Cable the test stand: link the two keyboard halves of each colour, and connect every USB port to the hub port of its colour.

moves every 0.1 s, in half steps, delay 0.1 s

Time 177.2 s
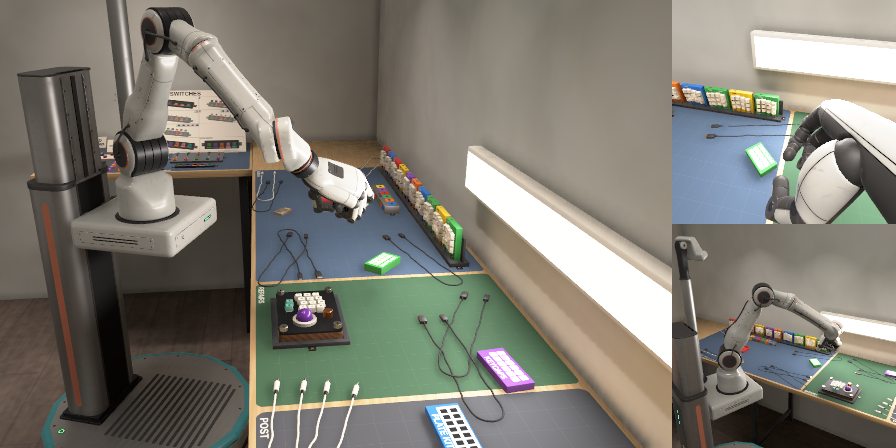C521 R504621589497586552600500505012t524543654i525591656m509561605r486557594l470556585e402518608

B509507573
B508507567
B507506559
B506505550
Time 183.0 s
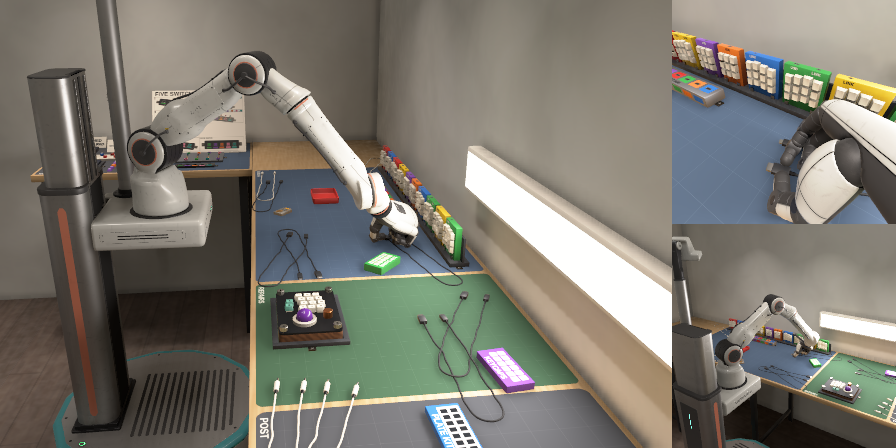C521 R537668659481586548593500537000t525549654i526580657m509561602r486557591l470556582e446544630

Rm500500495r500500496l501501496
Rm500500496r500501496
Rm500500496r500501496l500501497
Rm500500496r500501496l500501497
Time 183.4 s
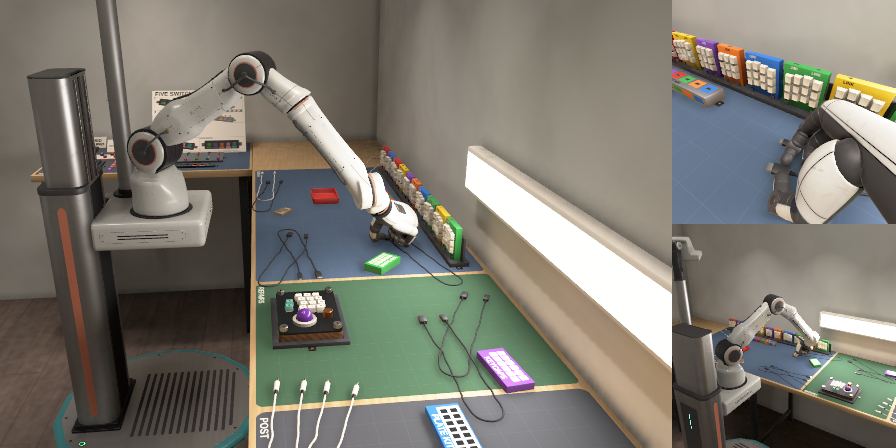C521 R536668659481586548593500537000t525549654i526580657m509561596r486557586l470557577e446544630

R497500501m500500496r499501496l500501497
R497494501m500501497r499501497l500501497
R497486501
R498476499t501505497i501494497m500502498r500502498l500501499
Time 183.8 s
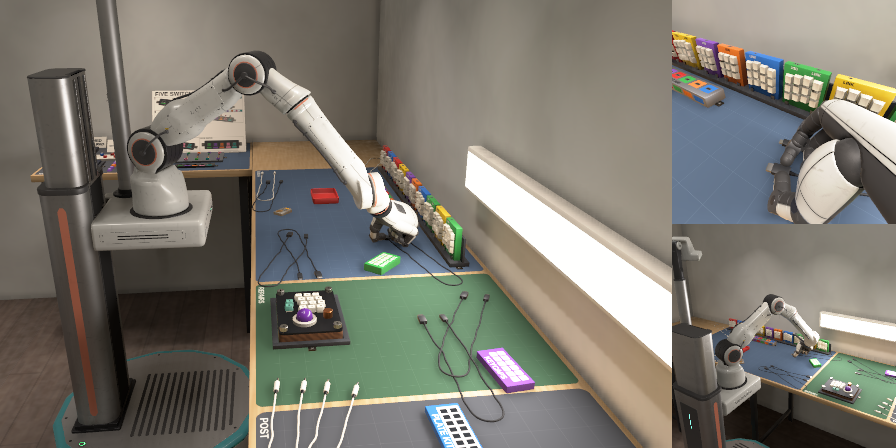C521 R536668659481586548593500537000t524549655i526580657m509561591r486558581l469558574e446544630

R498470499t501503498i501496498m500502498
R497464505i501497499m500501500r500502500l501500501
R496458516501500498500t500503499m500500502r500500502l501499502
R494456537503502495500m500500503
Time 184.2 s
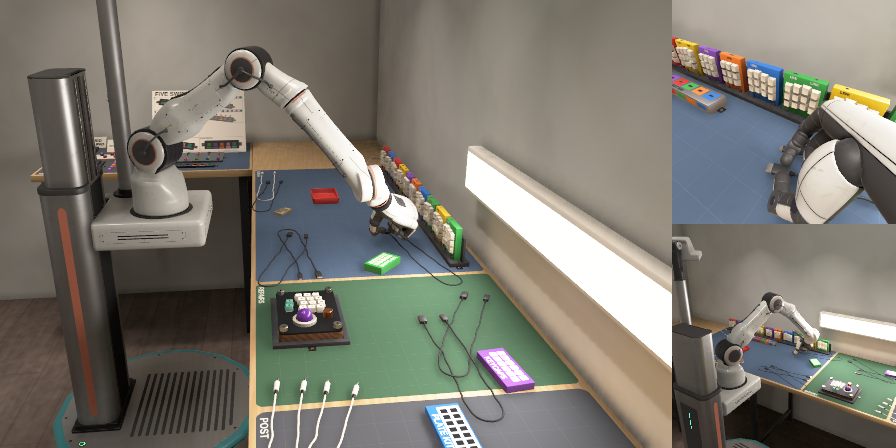C521 R536662659481586548593500537001t525549654i526580657m509563589r486560580l469559573e443540630

R491454561505506491500i500497498m500500503r500499502l501499502
R490460580504508488500
R489468591503508486500
R487478595504508484500i501496498
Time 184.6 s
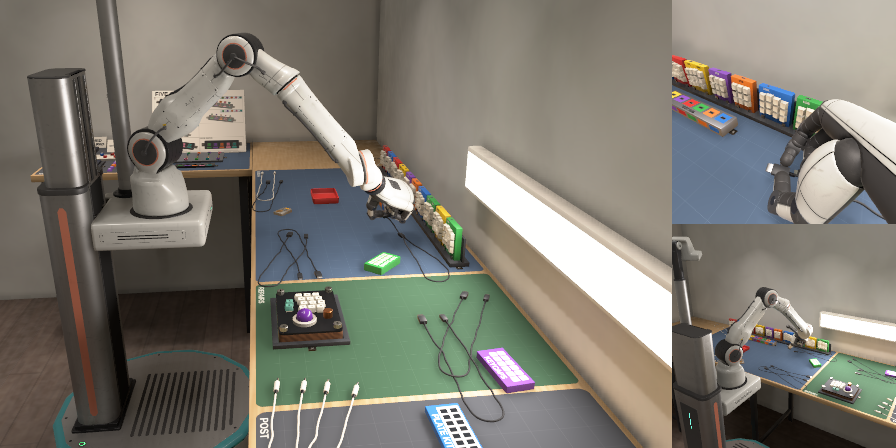C521 R536653671489586550594493533001t524549654i526580657m509563593r486559583l470558575e437532637

R488484597506508485500i501497499m500500499r499501499l500500499
R489488600506510485500
R489492600506510485500m500499500l501500500
R490494598506510485500i500496498l501500500
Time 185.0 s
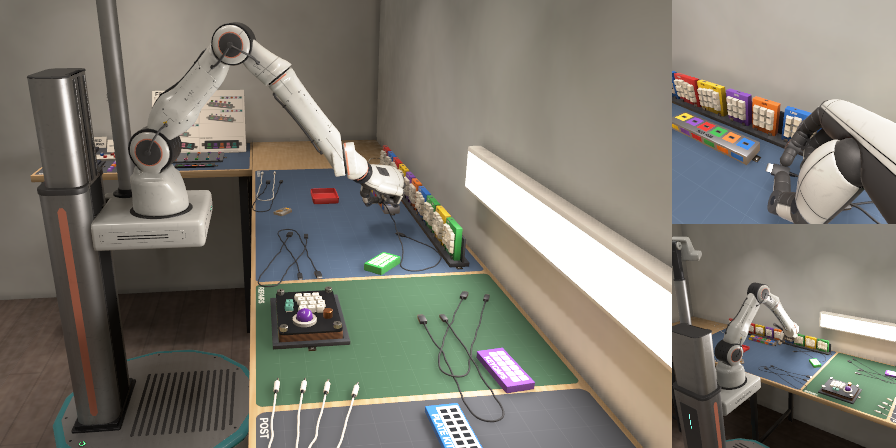C521 R534649693502585553595481527001t524549654i526580657m509563592r486560582l469558575e433527647

R491498599506510485500t501504498m500500499
R491502599506508485500t501505498i501495497m500501498r500501498l500501499
R493506600506508485500t501506498i501494497m500501497l500501498
R498512596506510485500t501507497m500501498r500501498
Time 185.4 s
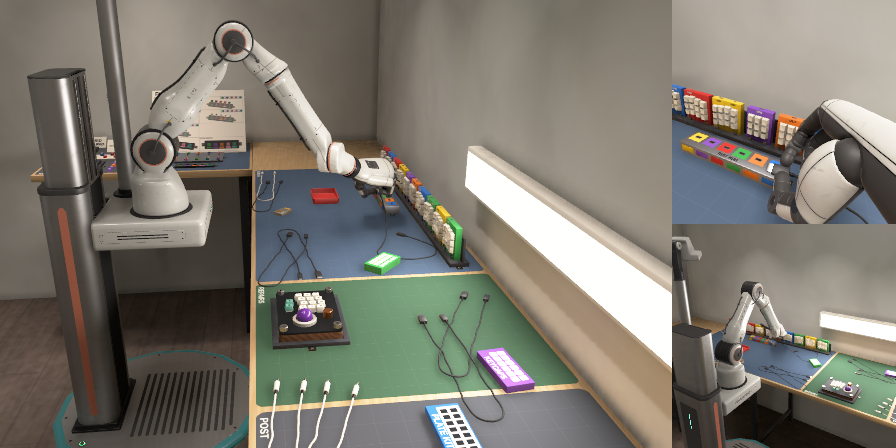C521 R533649715515582555593470520001t525549655i526580657m509563592r485560582l469558574e431527657

R501516589506510485500r500501498
R507520569506506489500i501493497
R512524547504504493500m500500499
R514522525
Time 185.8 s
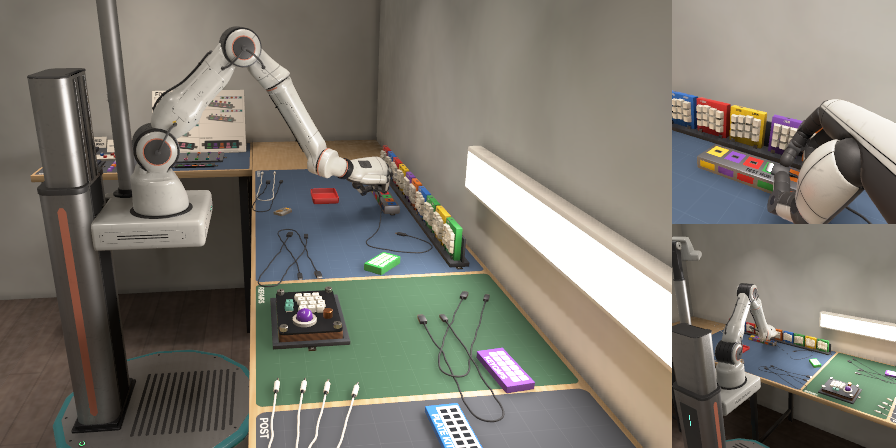C521 R534652735525579556591461514002t525549655i526580657m509564590r486561580l469559573e434532669

R510518512
R505508503
Rt501505498i501496498l500501499
R499496497t501503498i501497498m500500501r500500501l501500500
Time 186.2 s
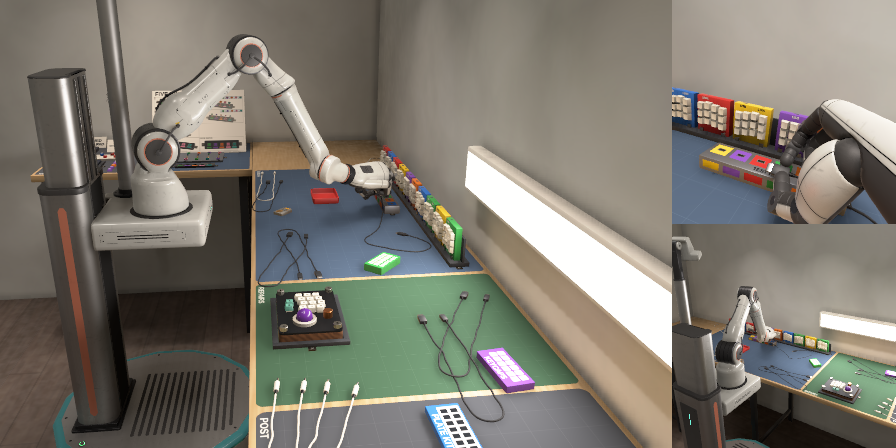C521 R537657739527578557591460512002t525549655i526580657m509564589r486561580l469559573e437536672

Rm500499503r500499502l501499502
hold
Rt500503499m500499503r500499502l501499502
R499498497
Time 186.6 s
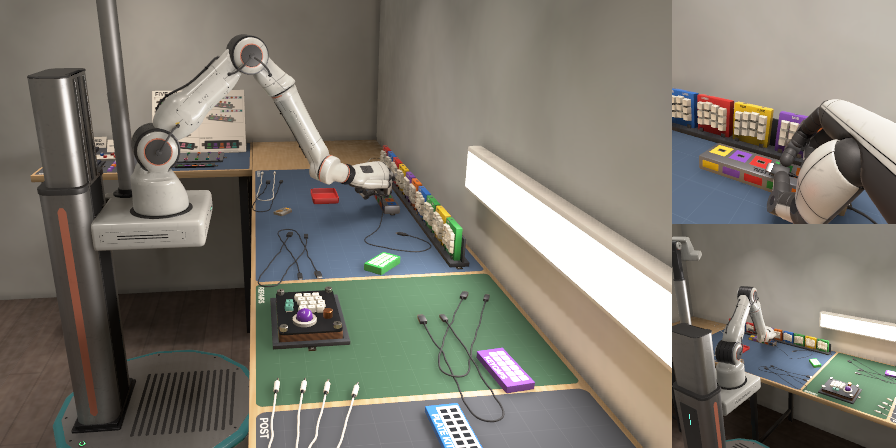C521 R537657739527578557591459512001t525549654i526580657m509563591r486560581l469558574e437536672

hold
R499496497
R499496497
hold
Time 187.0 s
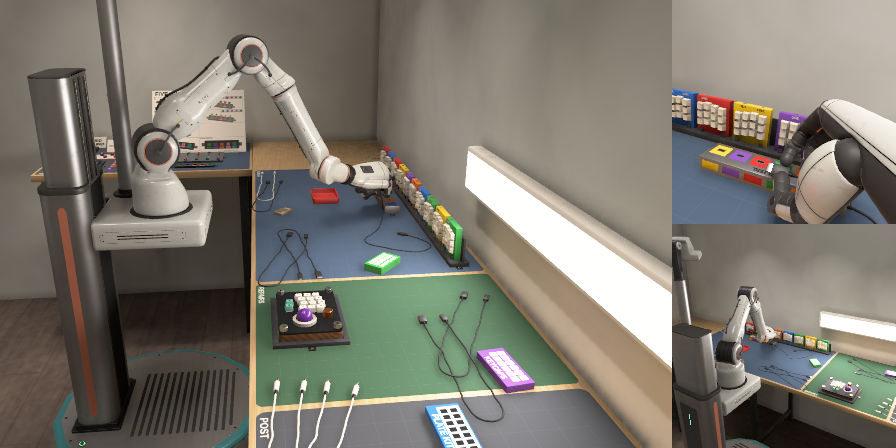C521 R537657738527578557591459512001t525549654i526580657m509562593r486560583l469558575e437536672

hold
R499512502i500498499m500500501r500500501l501500501
R500526504m500500502r500499502l501500502
R500528504m500500503
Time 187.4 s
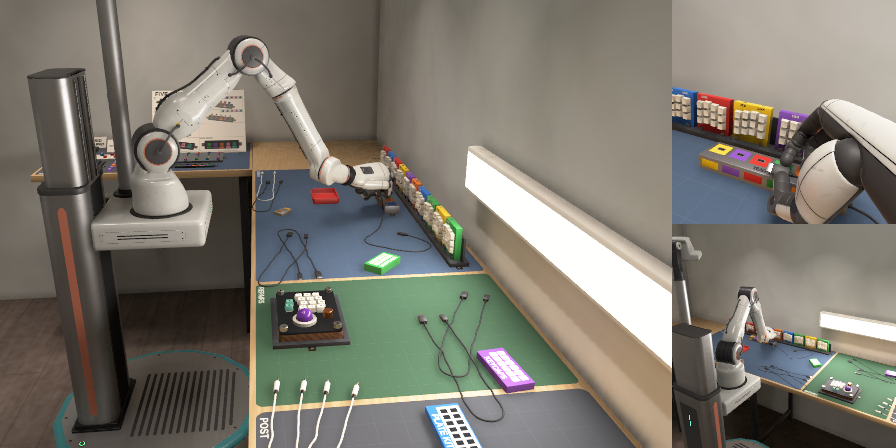C521 R537659739527578557591460512001t525549654i526580657m509562593r486560583l470558575e438537672

R500516500r500499502
R500514500t500502500l500499501
R500516500
R504512500
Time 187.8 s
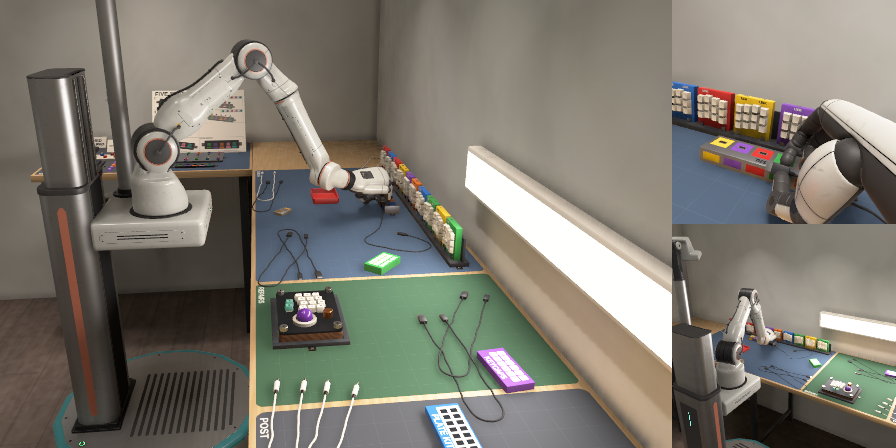C521 R537662739527577557590459512002t525548655i526579655m509562596r486558586l469557577e440540673

R505510498500500500500
R507508499t500504498i500499501r499501499l501501500
R512508499m500500499l501501499
R515508501506498501500r500501498
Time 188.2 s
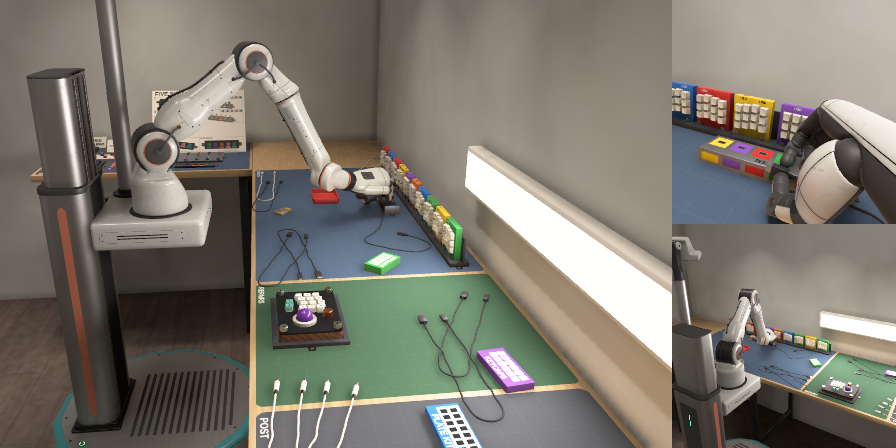C521 R538662740528577557590459512002t525546655i527576654m509562596r486559585l469557577e441541674

R516508499512496502500m500500498l500500499
R516508499514494503500
R513508500514494503500
R504506500
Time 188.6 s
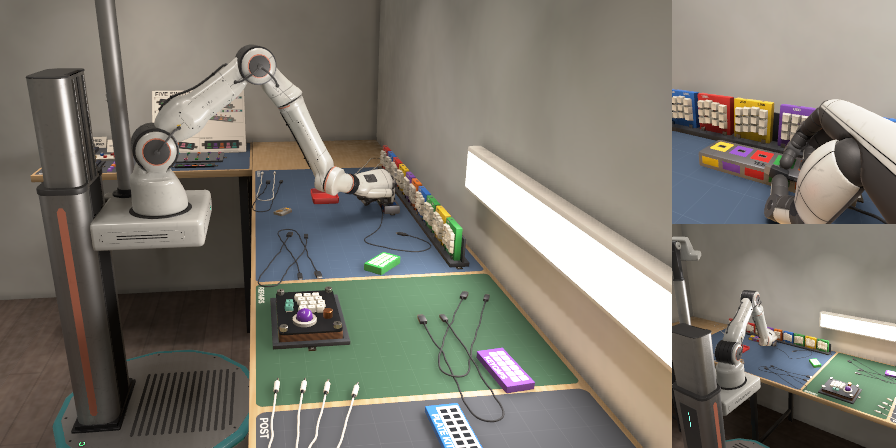C521 R539662740524573564590459512004t526543655i527574652m509562594r486559584l469557576e443543672

R498502499504498500500
R496498500
R496492500502500501500
R498490499t499507498
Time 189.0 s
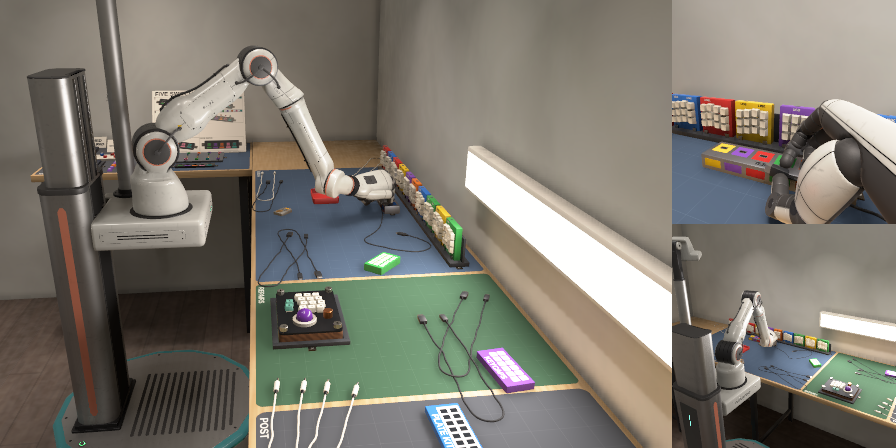C521 R538662740524571566590459512003t526545655i527576654m509562594r486559584l469557576e444544671

R501492498
hold
hold
R499488497t500509497i500496498m500500501r500500501
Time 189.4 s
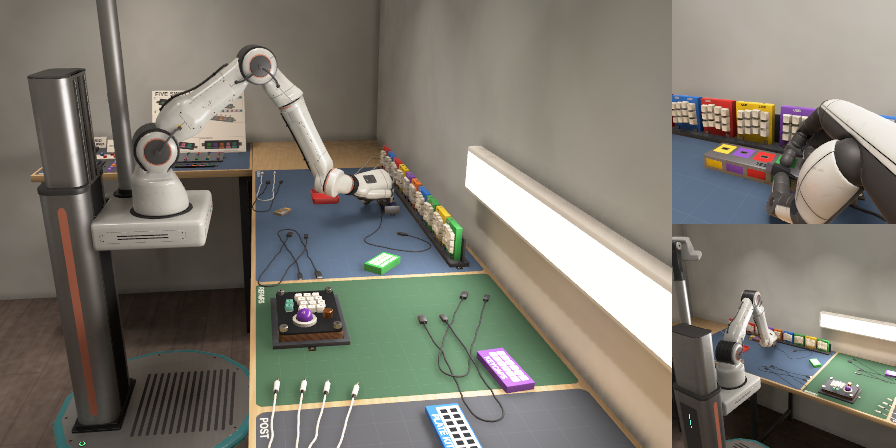C521 R537661740523571566591459512001t525547655i527577655m509562594r486559584l469557576e443543671

R499480497t501515494i502490495r499500500l501500500
R496478498t501515493i502489494m500501500r500500499l501500499
R495482497t502514494i502489495m500501499
R495488497i502490496m500501497r500501497l500501498
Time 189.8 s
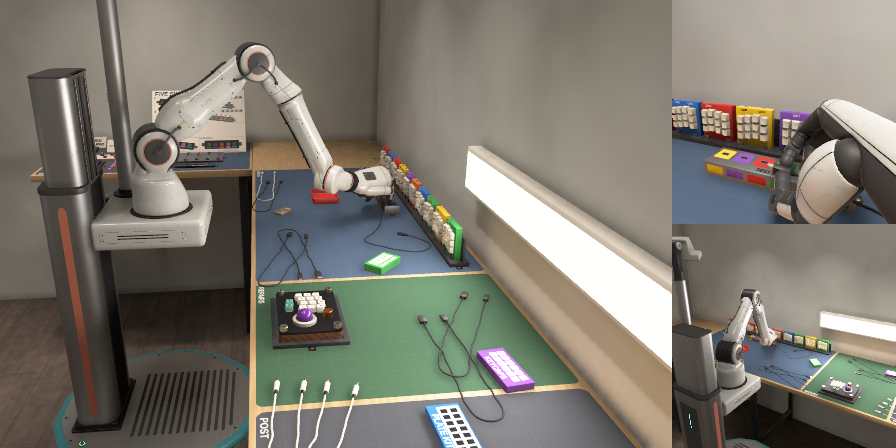C521 R537658740524571566591459512000t524551654i527575654m509563594r486559584l469557576e442541671

Rt502509497i501494498m500501496r499501497l500501498
Rt502508496r499501497l500501498
Rr500501498l500501498
R498494499t502510495i501493496
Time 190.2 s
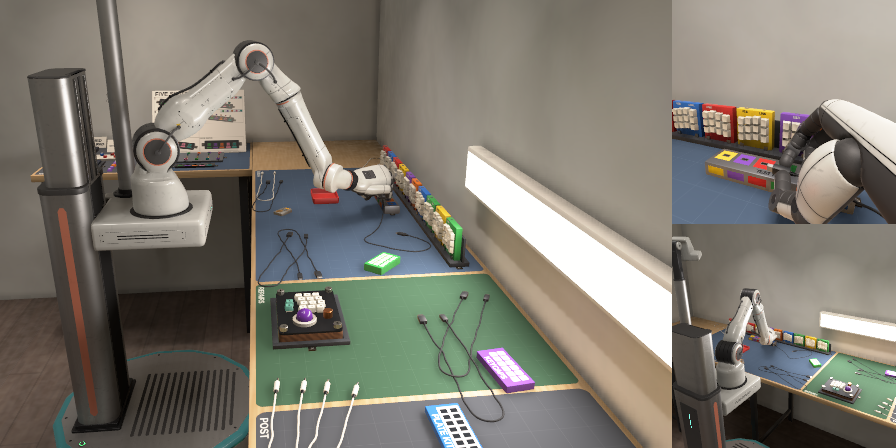C521 R537657740523571566591459512000t524551655i527575655m509564590r485560580l469559573e441540671

R496478495498500499500t502513493i502490494
R494462495494498499500t503514493m500500499
R496456491483496502500t503517492i503487493
R497460489471494508500t503520490i503484491
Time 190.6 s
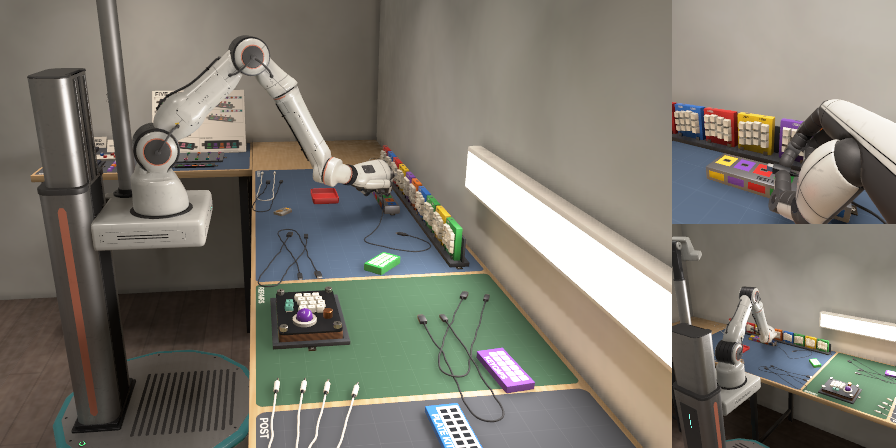C521 R536652739523573564590459514000t524551655i527575655m509564589r486561580l469559572e439537670

R498468487466494509500t503520490i501483490
R500474487461496509500t504521489i499482489m500500501l501500501
R502480488462498507500r500500501
R502482488461498505500t506522488i504480488m500499502l501499501
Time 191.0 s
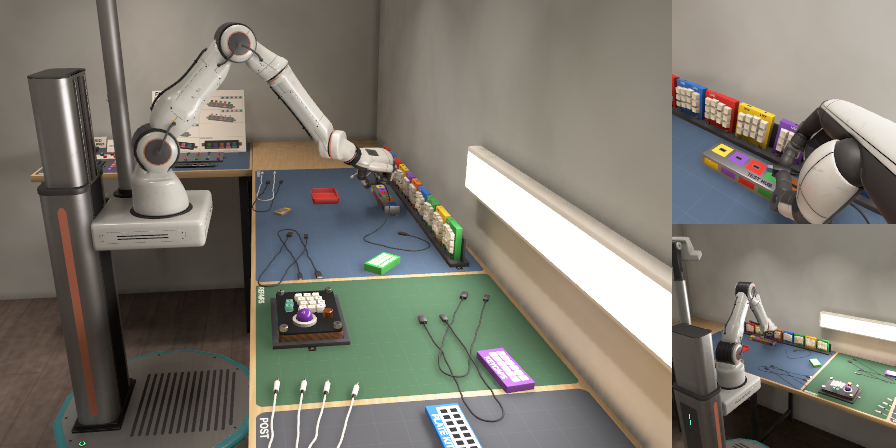C521 R536647735516589543592471526000t523552655i526576656m509564589r486561580l469559573e430528668

R502484488461500505500t505523487i504480487r500500501l501499501
R502486488461502505500t505524487m500500502
R501490489461504502500t505524486i504479486
R503490490462504500500
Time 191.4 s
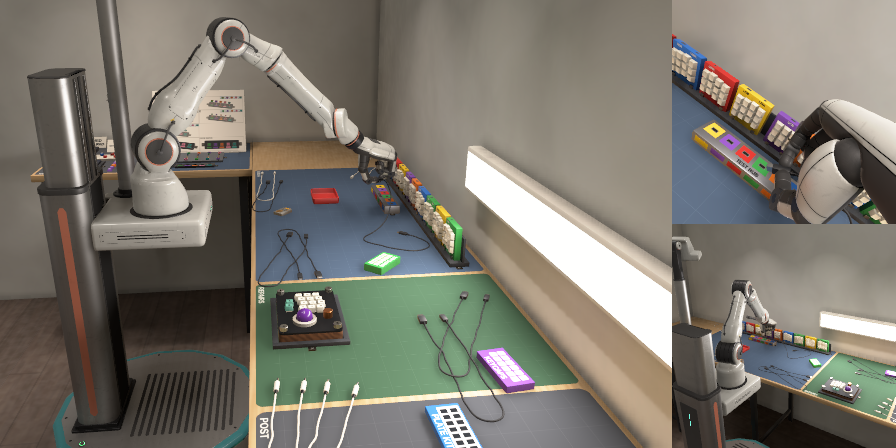C521 R537645731513598517593483532000t524552655i527575656m509563591r486561581l469558574e425525670

R503490490462506499500t505525486i504478486
R503494490461506498500
R503498490462506496500t505526485i504477485m500500499
R503498490463506494500
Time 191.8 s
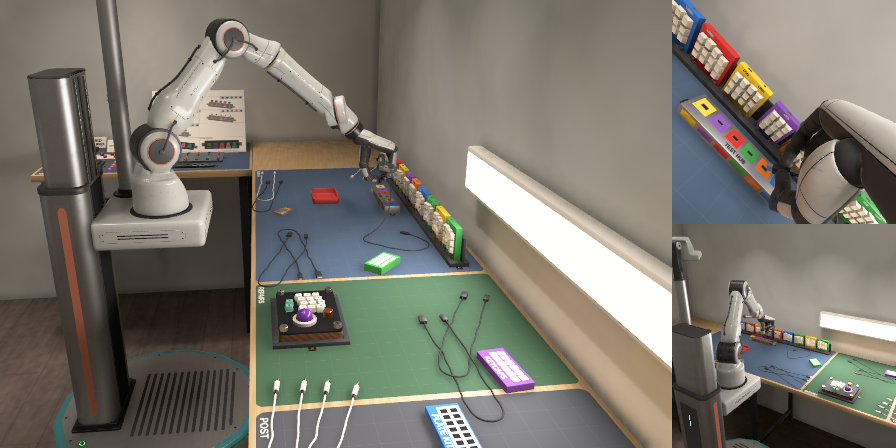C521 R538644728514598488594491532000t524552655i527575656m510564592r486561581l469558574e424526675

R503498490463508494500t506527484i505477484
R504500493463508492500
R504504493464508491500t506529483i505476483r499500499
R503506490463508490500
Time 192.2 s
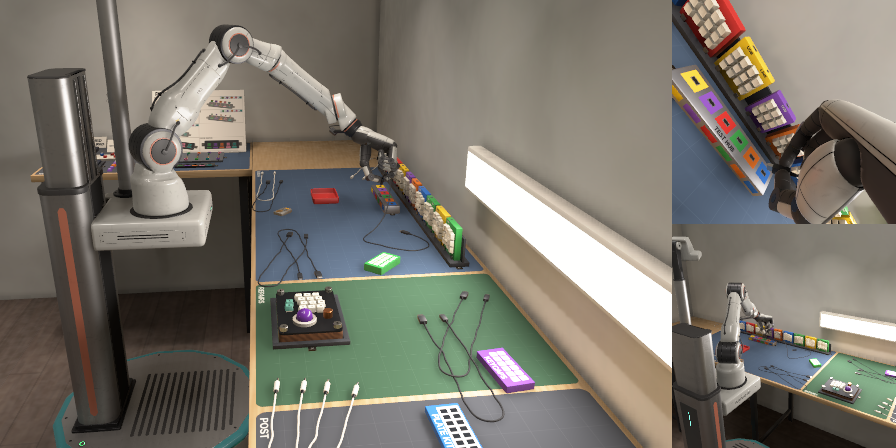C521 R539643725517591462596494528000t524552655i527575656m510564591r486561581l469558574e425530682

R505506491463508490500t506530482i506475482m500500499l500501499
R504508493464508488500
R504510493464508486500
R505512494464508486500t506531481i506474481m500500499r500501499
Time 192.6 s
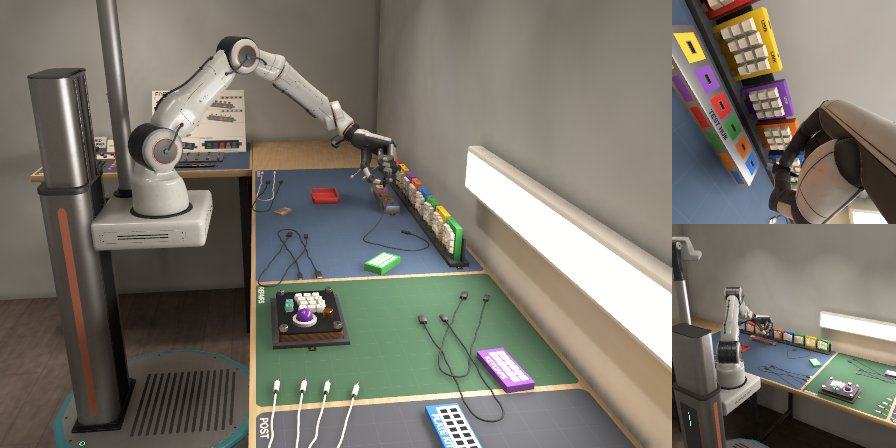C521 R541644722521576438597492523000t524552655i527575656m510564590r485560580l469559573e428538691

R508514493464508486500
R509518491465508484500
R511524492470506484500
R513528493475506487500
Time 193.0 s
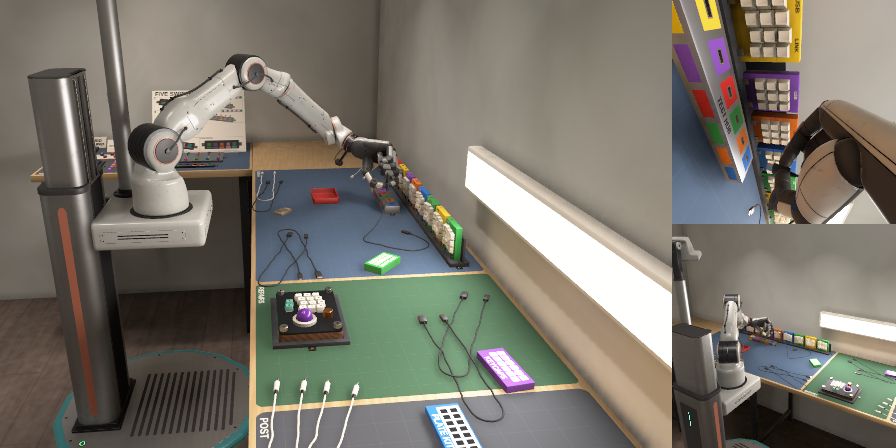C521 R543646720524556420597487519000t524552655i527575656m510564589r486561580l469559573e432551700

R514530494486504493500
R513526498
R506514497501500498500
R499504497t506528484i505476484m500501499r500501498l500500499
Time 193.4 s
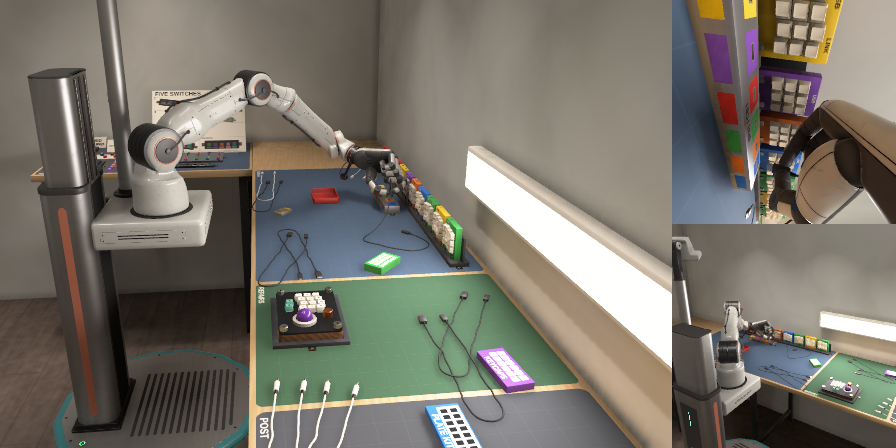C521 R546651719524547415597484518000t524552655i527575656m510564589r486561580l469559573e435563704

Rt505524486i504480487m500501497r500501497l500501497
Rt504520489i503484490m500501496r500501497
R498500499499500502500t504515492i502487493m500501498
R500508500498498508500m500500501r499500500l501500501
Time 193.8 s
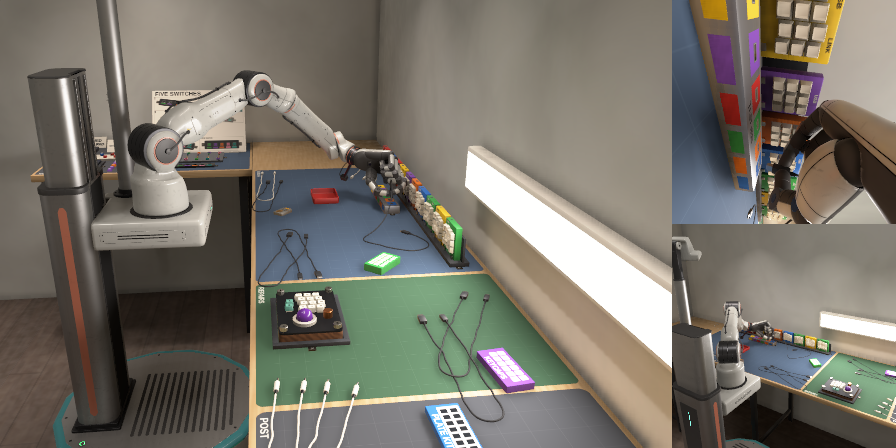C521 R546652719524548415597484518000t524552655i527575656m510565586r486562577l468560570e436564704

R501514503496496512500
R500512500498498508500i503488493m500499502r500500502l501499502
R498508499t504519490i503485491
R499502497t504515492i502488493
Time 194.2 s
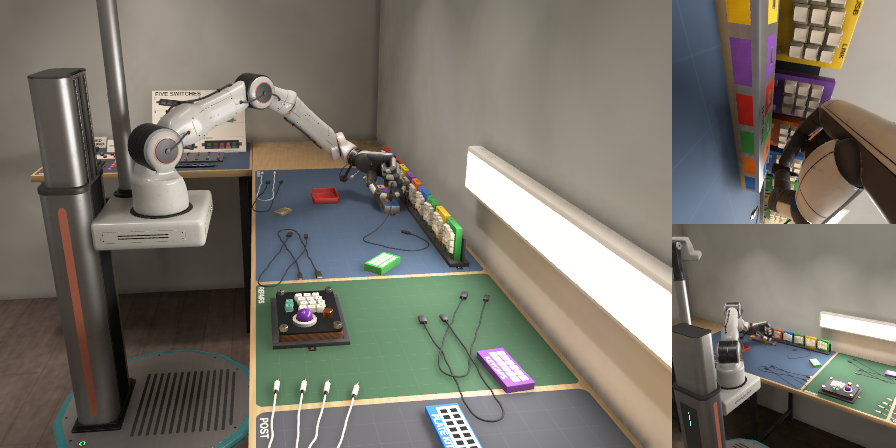C521 R547654719522547415598490520000t525552655i529575656m510564588r486562578l468560571e436566705

R500502496i500487493
Rt504518491i501484491
R501502494t505521489i502482489m500500501
R500502496500504500500t506524487i503479487
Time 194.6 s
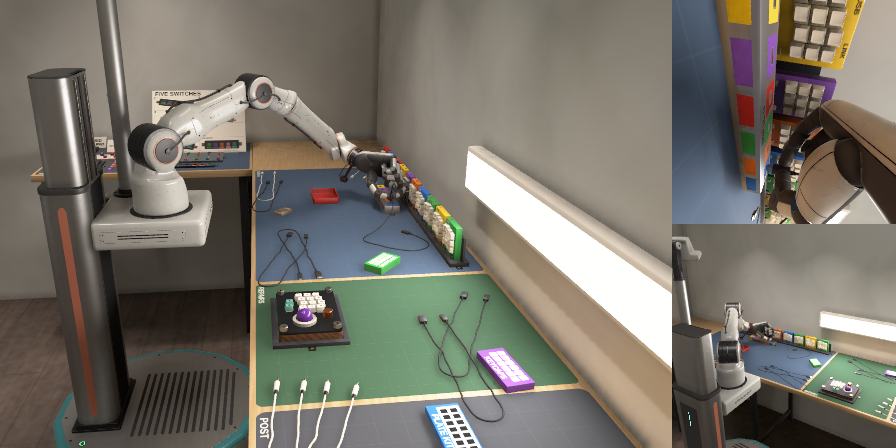C521 R547655719522548415598490520000t524552655i528575656m510564588r486562579l468560572e437566705

Rt507527484i505477484
R496500498500496500500t507530482i506475482
R496500498500490500500t507531481i506474481
R496502498
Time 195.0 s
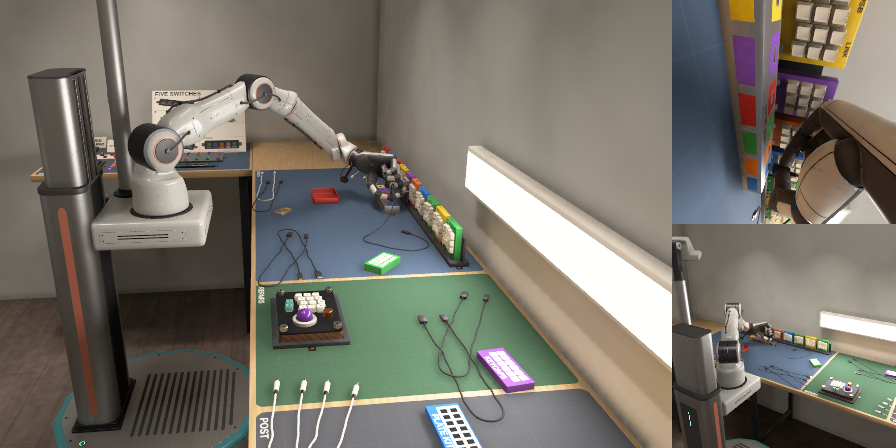C521 R547655719523547415597490521000t525552655i526575656m510564589r486562579l468560572e437566705

R498502499500502500500t507530482i506475482
R498502499500506500500
Rt507531481i506474481
hold
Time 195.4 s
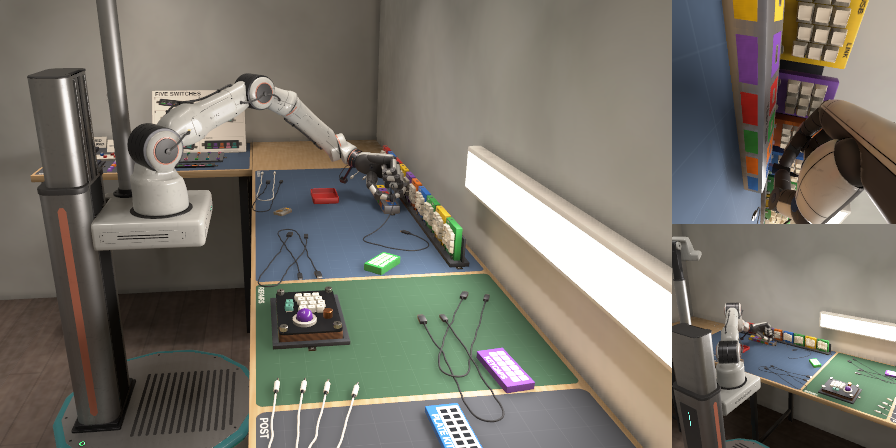C521 R547655719522547415597490520000t525552655i527575656m510564589r486562579l468560572e437566705

hold
hold
hold
R501506498505500507500
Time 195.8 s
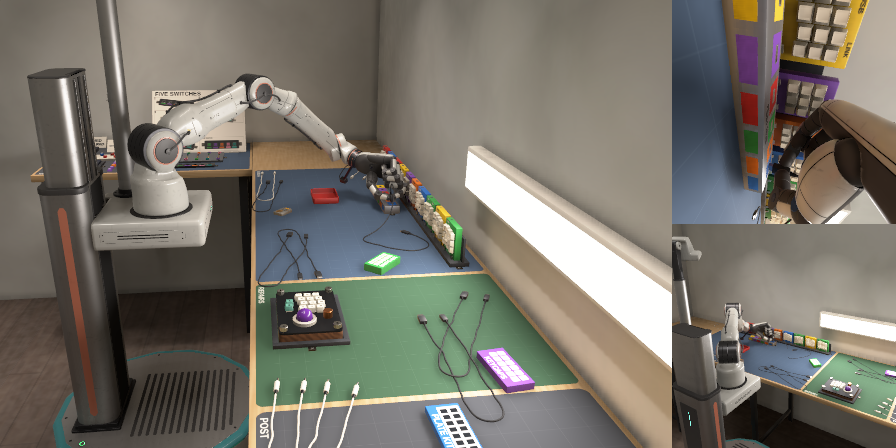C521 R547655719522547415598490520000t525552655i527575656m510564589r486562579l468560572e437566705

R504510497507498513500
R501514498506498510500
R498518499
R496522498
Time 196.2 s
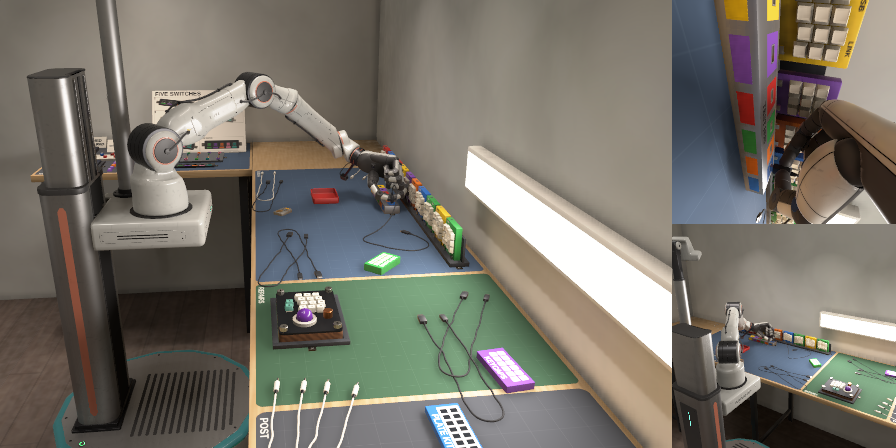C521 R547656719520551417598496521000t524552655i527575656m510564589r486562579l468560572e437565703

R496522498
R496520498
Rt505531481
hold
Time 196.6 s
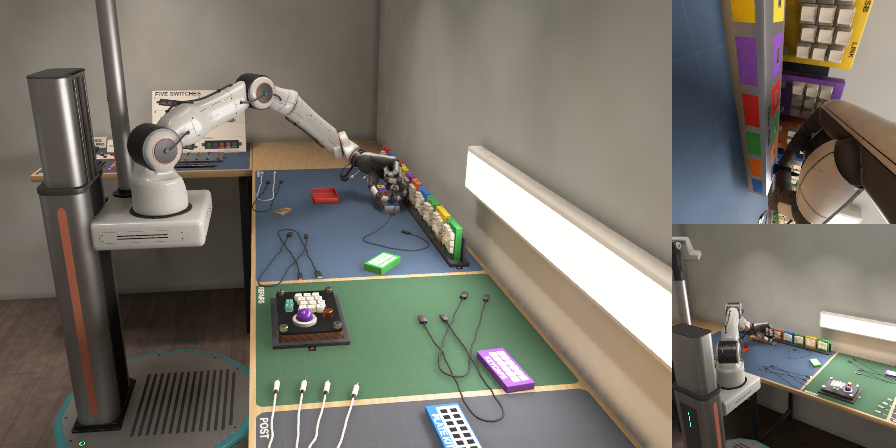C521 R547657719520551417598495521000t523552655i526575656m510564589r486562579l468560572e438566704

hold
R497510496
R497504496
R497498496
